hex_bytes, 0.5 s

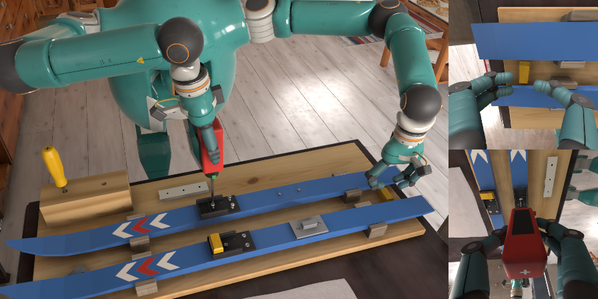R -30 504 592, 17 98 8, -27 -3 96, 35, tips 0 -27 145, 12 25 147, -12 25 147. L 380 677 655, 0 100 1, -98 0 -22, 29, tips 0 24 130, 12 -22 131, -12 -23 131. Base. Camera 740, 0 65 76, 100 1 0

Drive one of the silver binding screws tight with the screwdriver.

81A80988C800800800D65800800800800800800800800800800800800800800800C3E800800800800800800800800800800800800
